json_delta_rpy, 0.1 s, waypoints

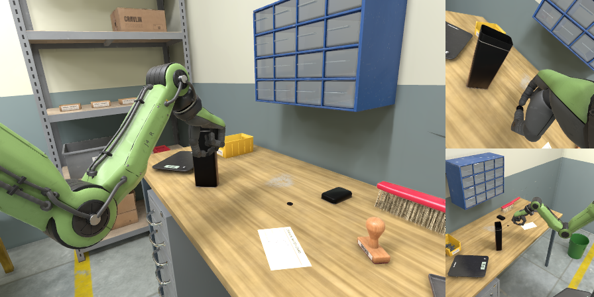R 593 -192 147, 2 1 -100, 99 -15 2, 3, tips 18 33 107, 18 59 108, 7 44 64, -10 42 57. Camera 105 -591 352, 78 56 -28, 57 -82 -7

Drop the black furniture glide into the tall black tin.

{"arm": {"position": {"x": 44.0, "y": 38.3, "z": 51.2}, "rotation": {"roll": 0.2, "pitch": -0.7, "yaw": 2.9}, "grip": 0.01, "thumb": {"thumb_x": 0.3, "thumb_y": 3.0, "thumb_z": -1.6}, "index": {"index_x": 0.7, "index_y": -3.3, "index_z": -1.7}, "middle": {"middle_x": 0.0, "middle_y": 0.1, "middle_z": 0.0}, "ring": {"ring_x": 0.0, "ring_y": -1.7, "ring_z": 1.2}}}
